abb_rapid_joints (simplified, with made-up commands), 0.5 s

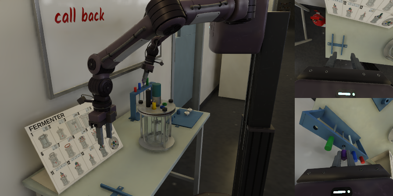R joints 83 67 -120 77 -36 9 79, 520 -458 239, 28 13 -95, -43 90 0, 17. L joints 88 43 -124 71 -55 9 -76, 537 347 240, 0 0 -100, -29 -96 0, 44. Torso joints 942. Base. Camera 252 1108 691, 15 -93 -34, -99 -15 -2
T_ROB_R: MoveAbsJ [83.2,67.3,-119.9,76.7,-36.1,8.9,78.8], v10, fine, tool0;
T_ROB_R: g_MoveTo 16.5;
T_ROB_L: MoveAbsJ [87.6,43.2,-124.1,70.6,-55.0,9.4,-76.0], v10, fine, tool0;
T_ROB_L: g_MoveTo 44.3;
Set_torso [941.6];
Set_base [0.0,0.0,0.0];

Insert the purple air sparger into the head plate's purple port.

T_ROB_R: MoveAbsJ [100.0,75.4,-117.5,86.4,-54.6,7.7,77.5], v300, fine, tool0;
T_ROB_R: g_MoveTo 0.1;
T_ROB_L: MoveAbsJ [87.6,43.2,-124.1,70.5,-55.0,9.4,-76.0], v10, fine, tool0;
